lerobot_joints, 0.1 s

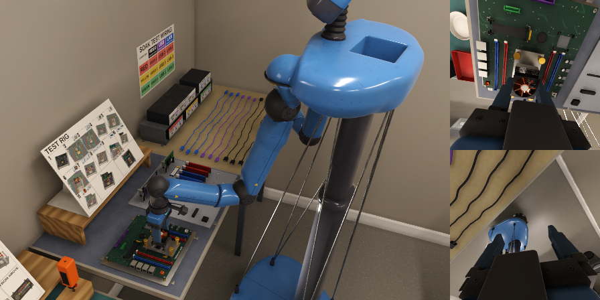R joints 35 0 114 0 -113 -18, 360 -411 95, 0 0 -100, -29 -96 0, 94. L joints 49 10 101 0 -112 -35, 350 522 97, 0 0 -100, 24 -97 0, 49. Torso joints 831. Base. Camera -344 1247 1178, 42 -70 -58, -83 -55 5
{"right_j1.pos": 35.1, "right_j2.pos": -0.3, "right_j3.pos": 113.8, "right_j4.pos": 0.3, "right_j5.pos": -113.4, "right_j6.pos": -18.0, "right_grip.pos": 100, "left_j1.pos": 48.7, "left_j2.pos": 9.9, "left_j3.pos": 101.5, "left_j4.pos": 0.2, "left_j5.pos": -111.5, "left_j6.pos": -34.6, "left_grip.pos": 52, "t1.pos": 831.4, "forward.pos": 0.0, "left.pos": 0.0, "turn_left.pos": 0.0}

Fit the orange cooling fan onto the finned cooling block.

{"right_j1.pos": 35.1, "right_j2.pos": -0.3, "right_j3.pos": 113.8, "right_j4.pos": 0.3, "right_j5.pos": -113.4, "right_j6.pos": -18.0, "right_grip.pos": 100, "left_j1.pos": 48.6, "left_j2.pos": 9.8, "left_j3.pos": 101.2, "left_j4.pos": 0.2, "left_j5.pos": -111.1, "left_j6.pos": -34.5, "left_grip.pos": 41, "t1.pos": 831.4, "forward.pos": 0.0, "left.pos": -0.1, "turn_left.pos": 0.0}
